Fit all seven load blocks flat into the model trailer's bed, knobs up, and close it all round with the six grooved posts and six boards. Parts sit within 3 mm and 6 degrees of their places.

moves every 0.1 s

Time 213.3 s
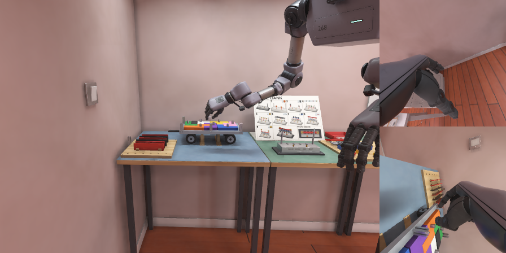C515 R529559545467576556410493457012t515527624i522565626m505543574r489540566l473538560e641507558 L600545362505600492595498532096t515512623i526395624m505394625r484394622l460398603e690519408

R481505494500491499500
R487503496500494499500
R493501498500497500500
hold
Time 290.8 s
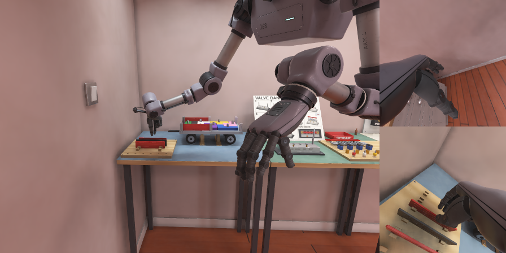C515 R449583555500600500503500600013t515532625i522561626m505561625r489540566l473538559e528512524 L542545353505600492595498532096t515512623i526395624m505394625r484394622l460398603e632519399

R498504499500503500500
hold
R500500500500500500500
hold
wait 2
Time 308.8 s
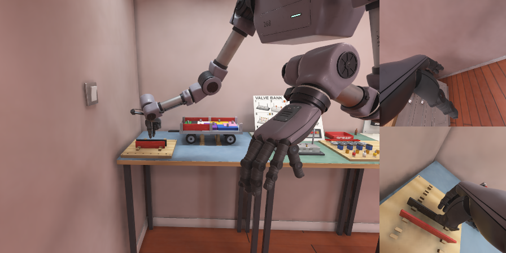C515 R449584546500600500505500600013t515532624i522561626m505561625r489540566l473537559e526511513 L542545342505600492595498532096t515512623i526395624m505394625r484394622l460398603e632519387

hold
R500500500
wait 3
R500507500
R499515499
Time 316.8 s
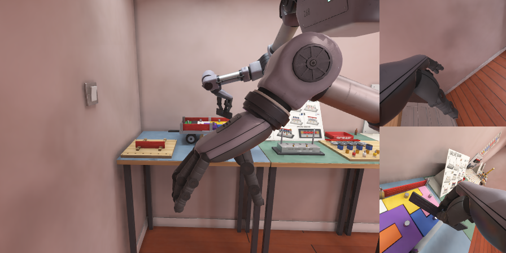C515 R555555570504600503594496534000t515538624i521553625m505553625r488543555l472540550e599490520 L514545325501600491600498491096t515512623i526395624m505394625r484394622l460398603e615519330

R535499518500518499500
R536499519499519499500
R537500519499519498500
R533503517499517498500
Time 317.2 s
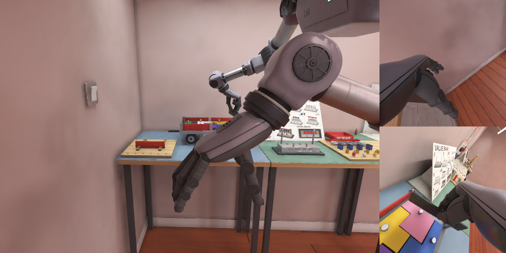C515 R571555578506600501600494508000t515538624i521553625m505553625r488543555l472540550e602481527 L514545325501600491600498491096t515512623i526395624m505394625r484394622l460398603e615519330

R528506514500515499500
R519510510500510500500
R511511505500505499500
R504508501500502499500
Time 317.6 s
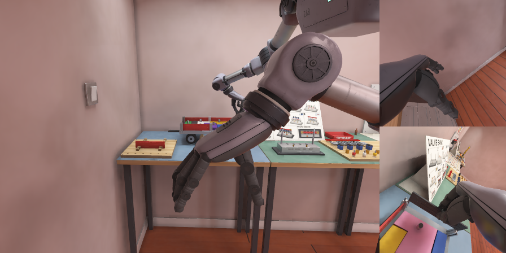C515 R578559582507600499600493495000t515538624i521553625m505553625r488543555l472540550e600482526 L514545325501600491600498491096t515512623i526395624m505394625r484394622l460398603e615519330

R501503500
hold
hold
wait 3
R500499501
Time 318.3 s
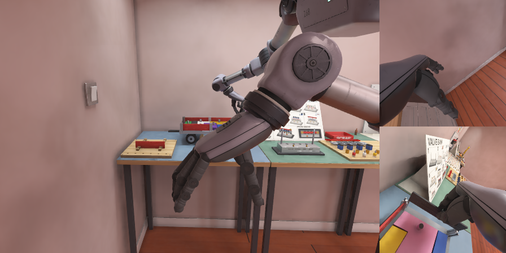C515 R578560582507600499600493495000t515538624i521553625m505553625r488543555l472540550e599483525 L514545325501600491600498491096t515512623i526395624m505394625r484394622l460398603e615519330

hold
hold
hold
R500503500500501500500
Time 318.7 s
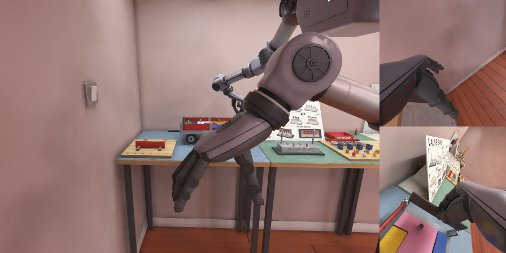C515 R578559582507600499600493494000t515538624i521553625m505553625r488543555l472540550e599483525 L514545325501600491600498491096t515512623i526395624m505394625r484394622l460398603e615519330

R499506499
R499507498
R500506499
R500506500
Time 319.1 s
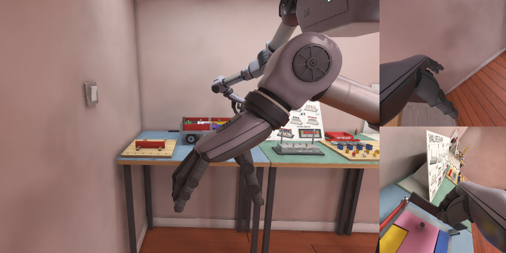C515 R578562582507600499600493494000t515538624i521553625m505553625r488543555l472540550e597486524 L514545325501600490600498491096t515512623i526395624m505394625r484394622l460398603e615519330

R500507500
R500510501
R500512501
R499514499
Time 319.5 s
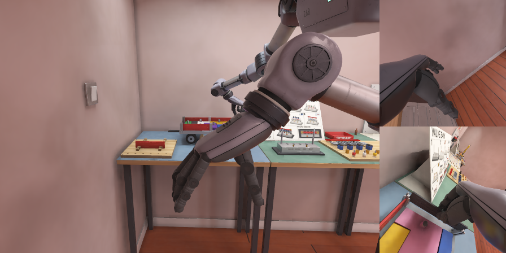C515 R578567582507600499600493494000t515538624i521553625m505553625r488543555l472540550e593489521 L514545325501600490600498491096t515512623i526395624m505394625r484394622l460398603e615519330

R500514500
R500514500
R500513500
R500510500
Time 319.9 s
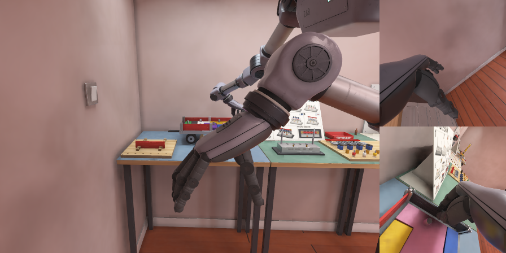C515 R578573582507600499600493494000t515538624i521553625m505553625r488543555l472540550e586493518 L514545325501600490600498491096t515512623i526395624m505394625r484394622l460398603e615519330

R500508500
hold
hold
hold
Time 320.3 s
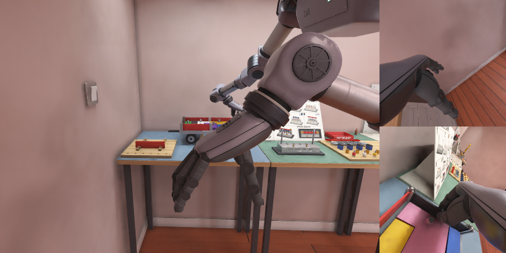C515 R578574582507600499600493494000t515538624i521553625m505553625r488543555l472540550e583493516 L514545325501600491600498491096t515512623i526395624m505394625r484394622l460398603e615519330

hold
Rt501508498i500495498m500498499
R501501499t500503499i500498499m500499499
R502501499t500499500i500501500m500501500
hold
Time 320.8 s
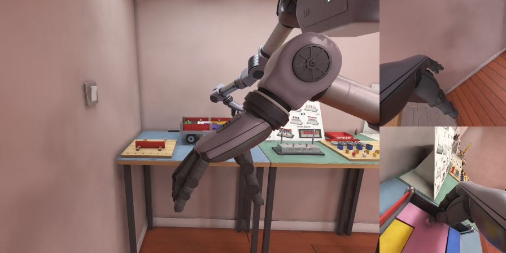C515 R578574582507600499600493494002t515537624i521554625m505554625r488543555l472540550e583493516 L514545325501600491600498491096t515512623i526395624m505394625r484394622l460398603e615519330

R502501500t500499500i500501500m500501500
Rt500499500i500501500m500501500
Rt500497500i500503500m500503500
Rt500496500i500504500m500504500
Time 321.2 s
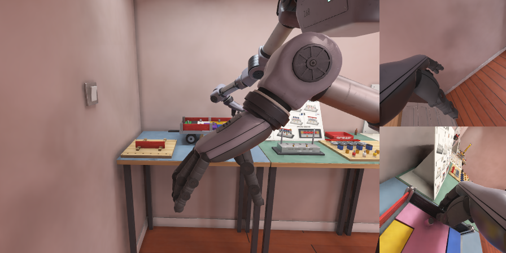C515 R579574582507600499600493494006t515535624i521556625m505556625r488543555l472540550e583493516 L514545325501600491600498491096t515512623i526395624m505394625r484394622l460398603e615519330

hold
hold
R499492500
R498483499500499500500
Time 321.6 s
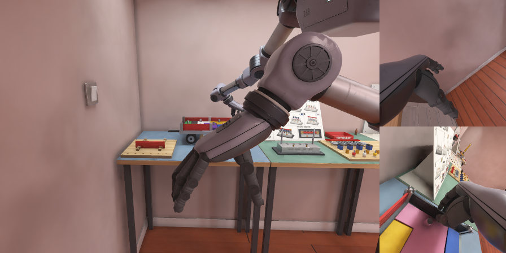C515 R578572582507600500600493494011t515532624i521558625m505559625r488543555l472540550e585493517 L514545325501600491600498491096t515512623i526395624m505394625r484394622l460398603e615519330

R493474497500496500500i500503500m500502500r500498503l500499503
R486470492500493501500t500501500r500499505l500499504
R474474484499488501500r500499505l500499504
R464484478499483501500r500499506l500499505
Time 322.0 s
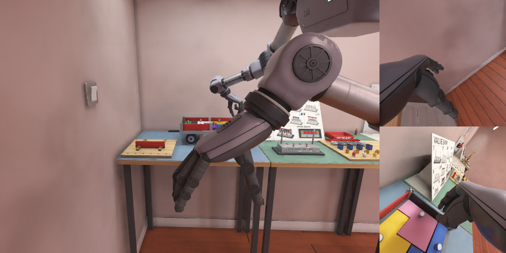C515 R570561577507600501599493508013t515533624i522561625m505561625r488542560l473539555e599487523 L515545326501600491600498491096t515512623i526395624m505394625r484394622l460398603e615519330

R456494473499479501500r500499505
R453501472499477501500r500499504l500499504
R452504472499477502500r500499503l500499502
R451504472499477502500
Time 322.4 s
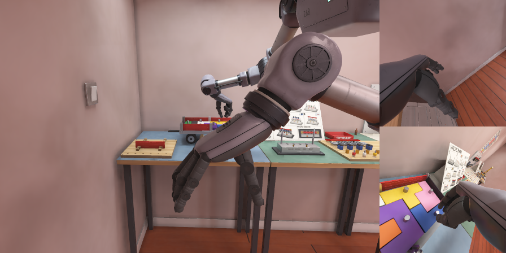C515 R550561566504600502591496540013t515533624i522561625m505561625r489540566l473538559e596495516 L514545325501600490600498491096t515512623i526395624m505394625r484394622l460398603e615519330

R452504472499477502500
R453504472499477501500
R452503473500477501500
R452504473500477502500
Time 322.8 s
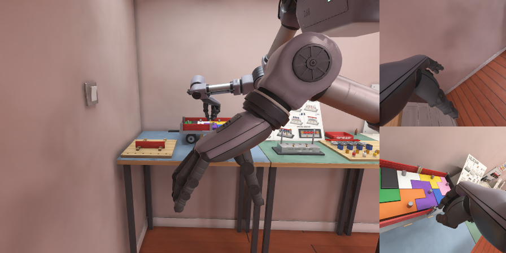C515 R529562554502600501572498569013t515533624i522561625m505561625r489540566l473538559e586506503 L514545325501600490600498491096t515512623i526395624m505394625r484394622l460398603e615519331

R452506472499477502500
R456509474499479501500
R464516479500482501500
R472523484500486501500
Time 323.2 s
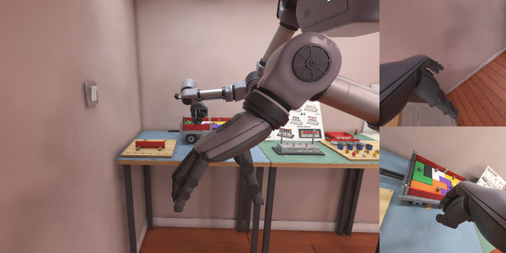C515 R511567544501600500549499587013t515533624i522561625m505561625r489540566l473538559e575512490 L514545325501600490600498491096t515512623i526395624m505394625r484394622l460398603e615519330

R486523491500493501500
R494517497500497501500
R499510500
hold
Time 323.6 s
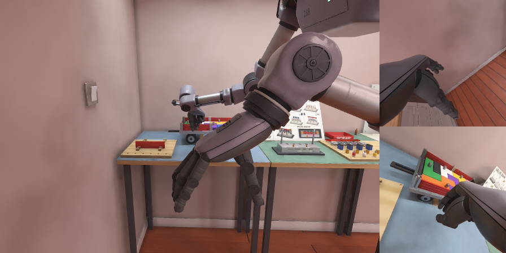C515 R509574542500600500545500589013t515533624i522561625m505561625r489540566l473538559e571513486 L514545325501600490600498491096t515512623i526395624m505394625r484394622l460398603e615519330

hold
hold
B500497504
B501488515
B502475531
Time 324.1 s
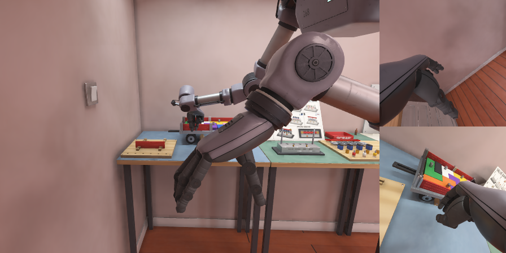C515 R507574542500600500543500590013t515533624i522561625m505561625r489540566l473538559e570513487 L516545325501600490600498493096t515512623i526395624m505394625r484394622l460398603e616519332

B503462547
B504452559
B505446567
B505444570
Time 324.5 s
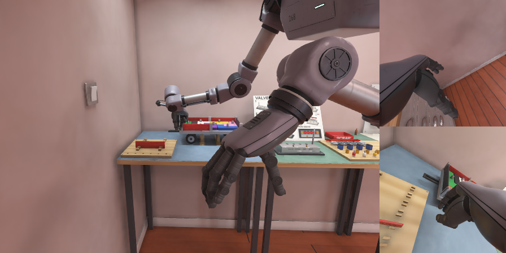C515 R482574544500600500528500596013t515533624i522561625m505561625r489540566l473538559e554513500 L527545331503600491600498509096t515512623i526395624m505394625r484394622l460398603e625519354

B505446568
B505450564
B504458553
B503468540
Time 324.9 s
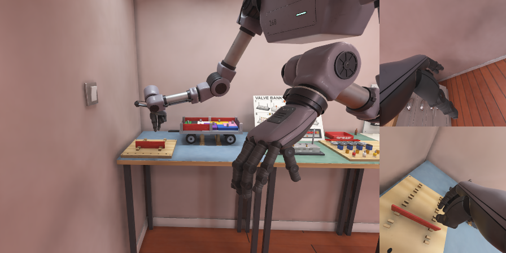C515 R455573540500600501509499600013t515533624i522561625m505561625r489540566l473538559e534513510 L539545340504600492596498528096t515512623i526395624m505394625r484394622l460398603e631519381

R501501499 B502480525
B501492510
hold
hold
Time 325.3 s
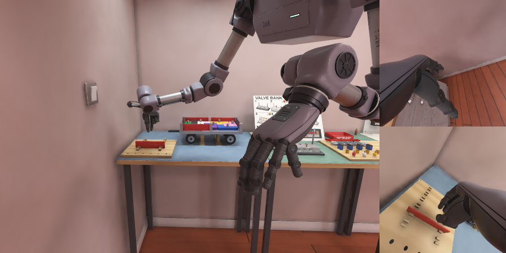C515 R448574538500600500505500600013t515533624i522561625m505561625r489540566l473538559e528513512 L541545342505600492595498532096t515512623i526395624m505394625r484394622l460398603e632519388

hold
hold
hold
R500501500
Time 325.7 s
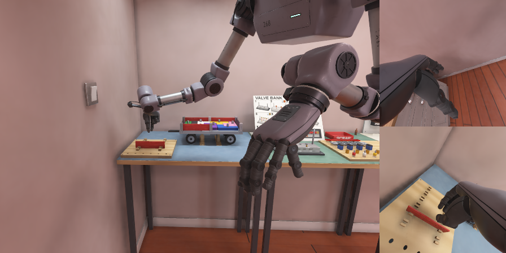C515 R448574538500600500505500600013t515533624i522561625m505561625r489540566l473538559e529513512 L541545342505600492595498532096t515512623i526395624m505394625r484394622l460398603e632519387

R500506500
R500511499
R501517498
R500521498
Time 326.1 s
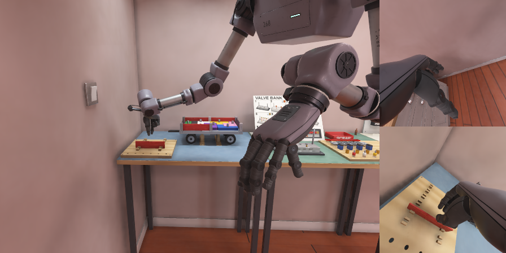C515 R449579538500600500505500600013t515533624i522561625m505561625r489540566l473538559e528513510 L541545342505600492595498532096t515512623i526395624m505394625r484394622l460398603e632519388

R500519499
R500513499
R500507499
hold
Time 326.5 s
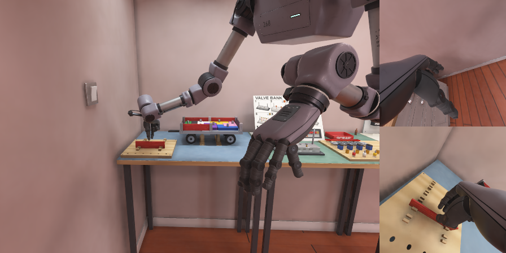C515 R448584538500600500505500600013t515533624i522561625m505561625r489540566l473538559e526512508 L541545342505600492595498532096t515512623i526395624m505394625r484394622l460398603e631519388

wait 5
R501500500
hold
hold
hold
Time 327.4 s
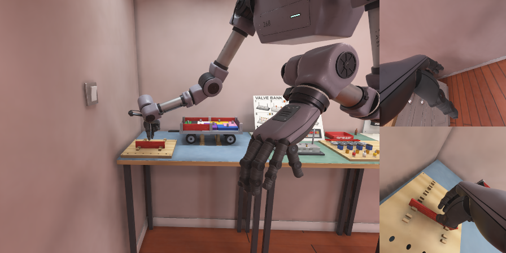C515 R449584538500600500505500600013t515533624i522561625m505561625r489540566l473538559e526513508 L541545342505600492595498532096t515512623i526395624m505394625r484394622l460398603e632519388

R500508500
R500515501
R500518500
R500516500
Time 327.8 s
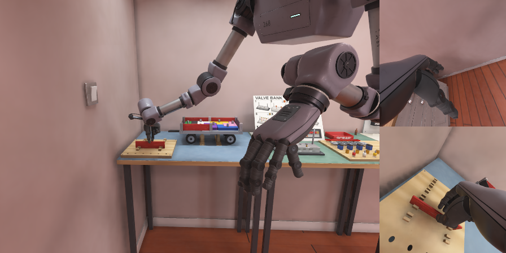C515 R449589538500600500505500600013t515533624i522561625m505561625r489540566l473538559e524512506 L541545342505600492595498532096t515512623i526395624m505394625r484394622l460398603e632519388

R500509500
R500503500
hold
Rt500501500i500498500m500499500
Rt500504500i500495500m500495500
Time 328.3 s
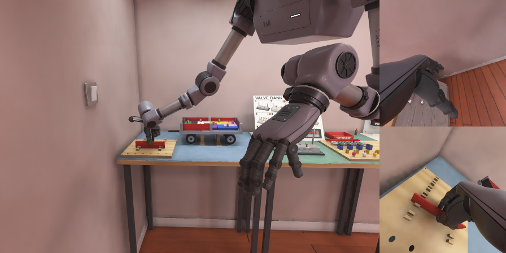C515 R449592538500600500505500600012t515533624i522561625m505561625r489540566l473538559e523511504 L541545342505600492595498532096t515512623i526395624m505394625r484394622l460398603e632519388

hold
Rt500504500i500495500m500495500
Rt500504500i500495500m500495500
Ri500495500m500495500
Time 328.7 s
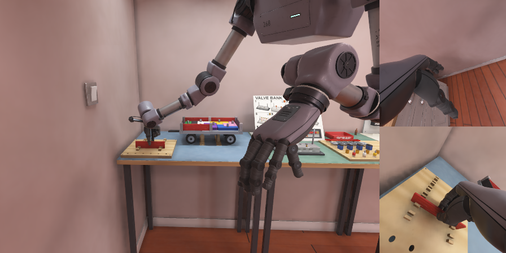C515 R449592538500600500505500600002t515537624i521555626m505555625r489540566l473538559e523511504 L541545342505600492595498532096t515512623i526395624m505394625r484394622l460398603e632519388

Rt500501499i500499499m500499499
Rt501506497i500498498m500498498r500500499l500500499
Rt501512496i500496498m500497498r500500497l500500497
Rt501513496i500495498m500495498
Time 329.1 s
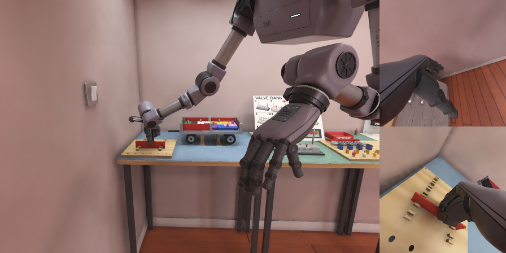C515 R449592538500600500505500600000t515539623i521554625m505554625r489540565l473538558e523511504 L541545342505600492595498532096t515512623i526395624m505394625r484394622l460398603e632519388

Rt501511496i500494498r500500497
R500499500i499493498m500494497r500500497l500500498
R500494500r500500497l500500498
R500489500r500500497l500500498
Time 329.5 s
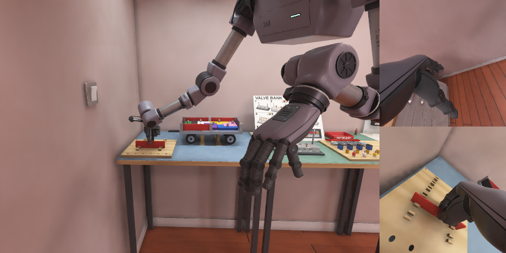C515 R449591538500600500505500600000t515539623i521554625m505554625r489540561l473538555e523512505 L541545342505600492595498532096t515512623i526395624m505394625r484394622l460398603e632519388

R500485500r500501497l500501498
R500482500
R500475500r500501498l500501498
R500472501
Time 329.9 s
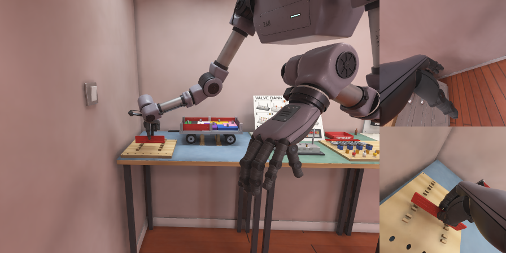C515 R449582538500600500505500600000t515539623i521553625m505553625r488541558l473539553e527513509 L541545342505600492595498532096t515512623i526395624m505394625r484394622l460398603e632519388

R500476501r500501498l500501498
R500482500
R500491500
hold
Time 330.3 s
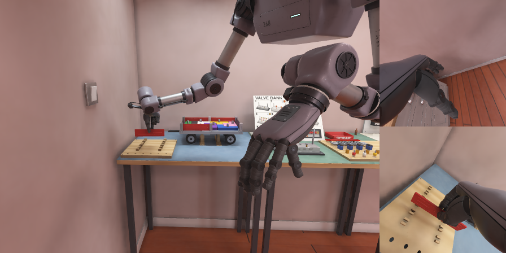C515 R449575538500600500505500600000t515539623i521553625m505553625r488542556l472540551e529513512 L541545342505600492595498532096t515512623i526395624m505394625r484394622l460398603e632519388

R500500500
hold
hold
R502499498500495500500
R504498497500489500500
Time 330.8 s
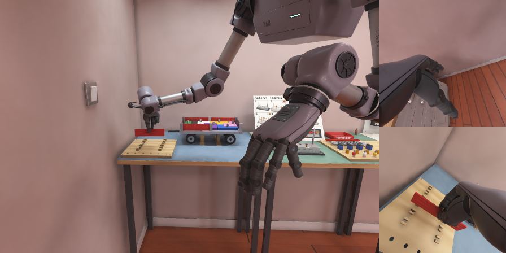C515 R449574537500600500502500600000t515539623i521553625m505553625r488542556l472540551e530513512 L541545342505600492595498532096t515512623i526395624m505394625r484394622l460398603e632519388

R506498496500486500500
R505497496500484500500
R506496495500480500500
R508496494500476501500
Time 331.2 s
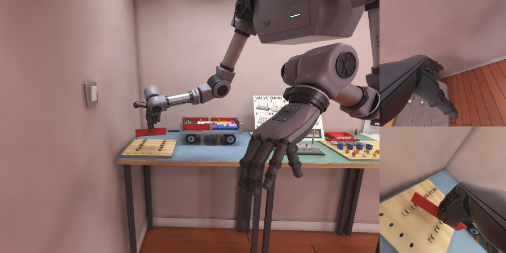C515 R451573535500600500477500597000t515539623i521553625m505553625r488542556l472540551e539515517 L541545342505600492595498532096t515512623i526395624m505394625r484394622l460398603e632519388

R509496493501474501500
R509495493501474501500
R508495493500473500500
R509495494500473500500
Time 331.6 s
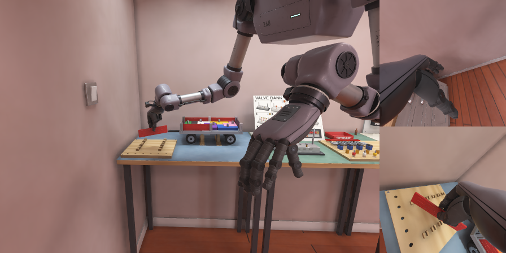C515 R455571532499600502442498581000t515539623i521553625m505553625r488542556l472540551e551515525 L541545342505600492595498532096t515512623i526395624m505394625r484394622l460398603e632519387

R509495494500473501500
R509496493499473501500
R509495493499474501500
R509495493500474501500
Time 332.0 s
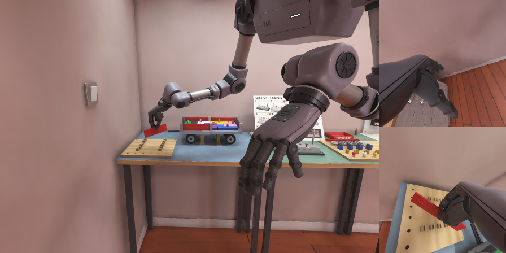C515 R459569529497600501415497553000t515539623i521554625m505553625r488542556l472540551e561511535 L541545342505600492595498532096t515512623i526395624m505394625r484394622l460398603e632519387

R509495493500473500500
R509495494499473500500
R508495494499474501500
R508496494499474501500
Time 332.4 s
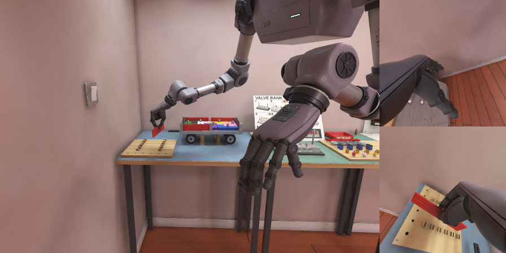C515 R463567527496600501401496515000t515539623i521554625m505553625r488542556l472540551e565503547 L541545342505600492595498532096t515512623i526395624m505394625r484394622l460398603e632519387

R509496493499474500500t502511497r500501499l500501500
R509495494499473500500
R508495494499474501500
R508495495499474501500
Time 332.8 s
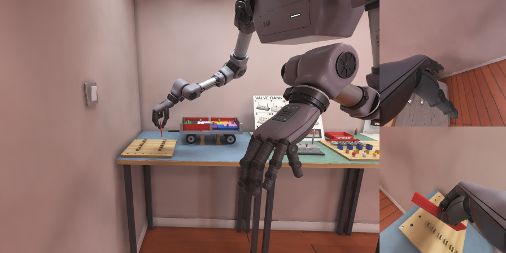C515 R466565523495600499403495476000t515539624i521554626m505553625r488543555l472541551e565493557 L541545342505600492595498532096t515512623i526395624m505394625r484394622l460398603e632519387

R508495494499474500500
R508495494499474500500
R508495494499473500500
R508496495499473499500
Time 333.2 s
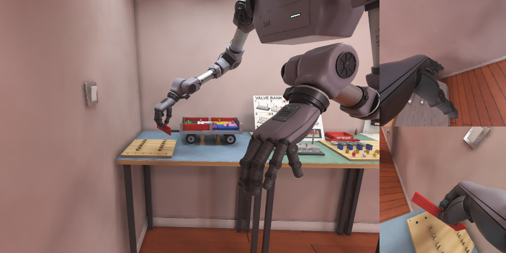C515 R470563520495600496420494440000t515539624i521554626m505553625r488543555l472541551e559481566 L541545342505600492595498532096t515512623i526395624m505394625r484394622l460398603e632519388

R508495495499473499500
R508494494499474500500
R508494494499474500500
R507495493499473499500
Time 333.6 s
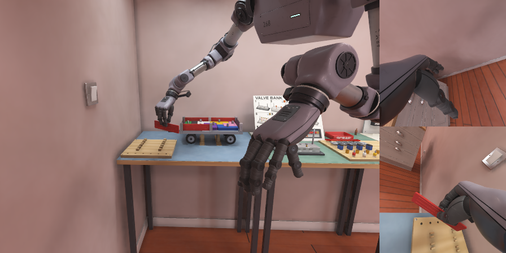C515 R474561518497600494449493414000t515539624i521554626m505553625r488543555l472541551e549471570 L541545342505600492595498532096t515512623i526395624m505394625r484394622l460398603e632519388

R507494493499473499500
R508494493499473499500
R508494494499474499500
R508494493499473499500
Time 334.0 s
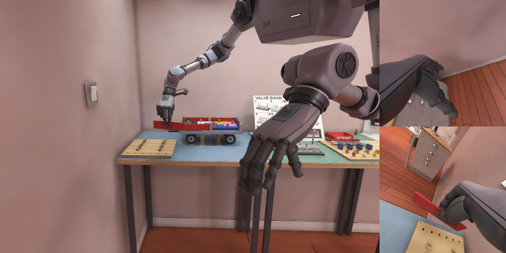C515 R478559514499600493486493401000t515539624i521554626m505553625r488543555l472541551e545474567 L541545342505600492595498532096t515512623i526395624m505394625r484394622l460398603e631519388

R508495493499473499500
R508495493499474499500
R507495494500474499500
R507495494500475499500
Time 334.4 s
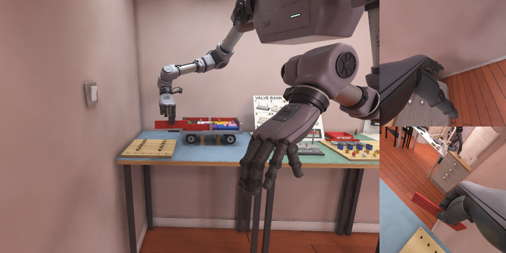C515 R481557511502600492525491404000t515539624i521554626m505553625r488543555l472541551e543483561 L541545342505600492595498532096t515512623i526395624m505394625r484394622l460398603e631519388

R506496495500479499500
R505497496500483498500
R504497497500485499500
R504498497500488499500
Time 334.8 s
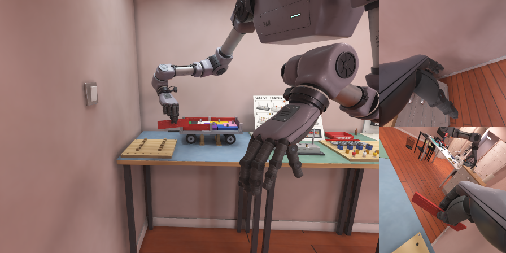C515 R484555509505600492551491414000t515539624i521554626m505553625r488543555l472541551e540490555 L541545342505600492595498532096t515512623i526395624m505394625r484394622l460398603e631519388

R502499498500493499500
hold
hold
R501500500501500500500
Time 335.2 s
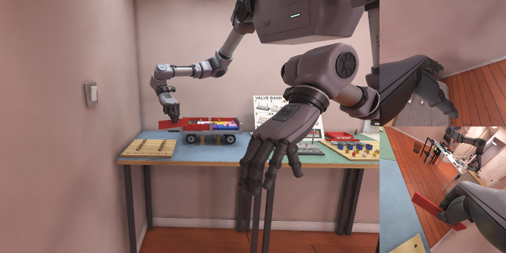C515 R484555509507600493556490418000t515539624i521554626m505553625r488543555l472541551e540492553 L541545342505600492595498532096t515512623i526395624m505394625r484394622l460398603e631519388

hold
hold
B500501499
B499501493
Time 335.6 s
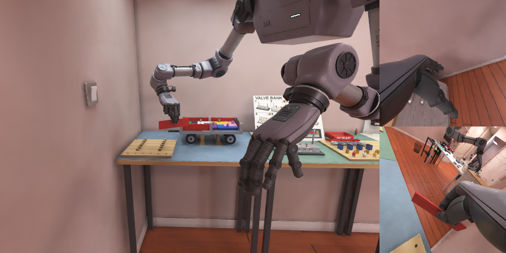C515 R485555509506600493556491418000t515539624i521554626m505553625r488543555l472541551e540492553 L541545342505600492595498532096t515512623i526395624m505394625r484394622l460398603e631519387

B498500481
B496500468
B494501455
R500500500i499493497m500496498 B492502445
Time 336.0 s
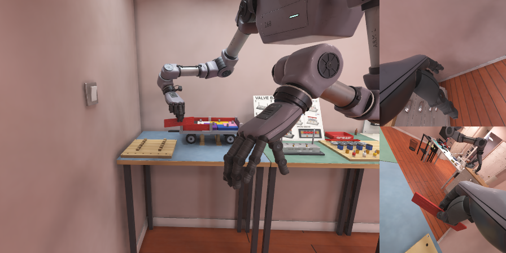C515 R492555519506600493549491413000t515539624i521554626m505553625r488543555l472541551e551492557 L534545348504600491597498524096t515512623i526395624m505394625r484394622l460398603e628519385

B491502436
B491501430
B491501426
B490502423
